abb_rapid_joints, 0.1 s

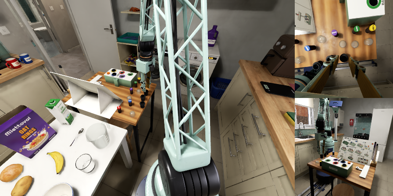R joints 33 29 118 1 32 -44, 571 -352 85, 0 1 -100, 18 -98 -1, 46. Torso joints 85. Base. Camera 39 152 659, 52 -51 -69, -70 -71 0
MoveAbsJ [33.2,29.3,118.5,0.6,32.4,-44.0], vmax, fine, tool0;
g_MoveTo 45.6;
Set_torso [84.9];
Set_base [0.0,0.0,0.0];

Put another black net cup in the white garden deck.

MoveAbsJ [33.1,29.3,118.4,0.1,32.4,-43.5], vmax, fine, tool0;
Set_base [0.0,-0.1,0.0];
